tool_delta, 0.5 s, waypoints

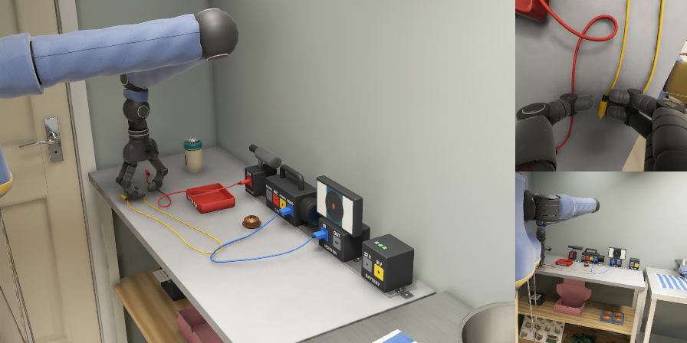R -368 824 1905, 0 100 0, -77 0 -63, 21, tips 0 -22 158, 15 21 160, -15 21 160. Camera 835, -1 37 93, 100 3 0

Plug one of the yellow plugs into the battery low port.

R503505508499500511499t500500500i500500500m500500500
